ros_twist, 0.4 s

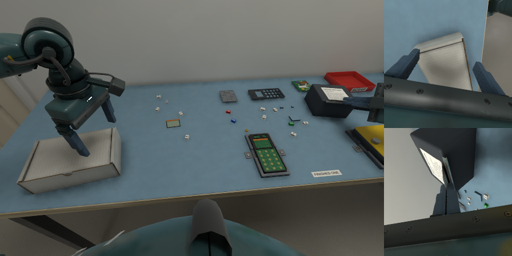R 623 -476 95, 77 39 -51, -56 4 -83, 0. L 383 251 141, 0 1 -100, -98 18 0, 100. Base. Head 4 46. Camera 110 6 459, 69 5 -72, 7 -100 0

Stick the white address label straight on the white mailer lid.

right_twist: {linear: {x: -0.002, y: 0.000, z: 0.006}, angular: {x: 0.00, y: 0.00, z: 0.00}}
right_gripper: {position: 0.000}
left_twist: {linear: {x: 0.000, y: 0.000, z: 0.000}, angular: {x: 0.00, y: 0.00, z: 0.00}}
left_gripper: {position: 0.100}
cmd_vel: {linear: {x: 0.000, y: 0.000}, angular: {z: 0.000}}
head: {pan: 0.00, tilt: 0.00}
